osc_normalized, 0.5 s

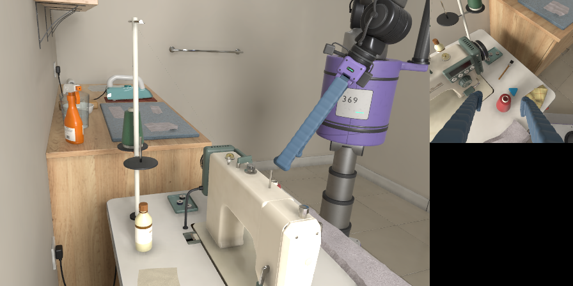R 662 -125 216, -3 -44 -90, -100 5 0, 104. Camera 1633 52 550, -88 -37 -31, -41 91 5

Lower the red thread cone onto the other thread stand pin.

[-0.046, -0.023, -0.313, -0.028, 0.007, -0.307, -0.09]
